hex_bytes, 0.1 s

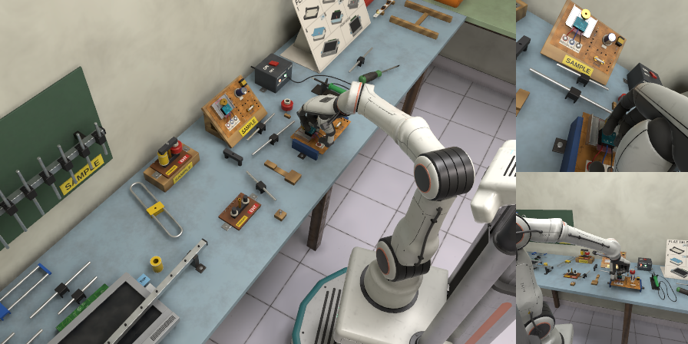R 194 1194 1119, 0 100 1, -60 0 80, 28, tips 23 30 156, 24 98 157, 8 62 105, -14 57 94, -30 55 85. Base. Camera 1257, 0 78 63, 100 -1 0

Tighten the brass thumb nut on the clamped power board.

7FB83A7FD7FC7FC6AAC9E800800800800817806800800800800800800800800800800800800
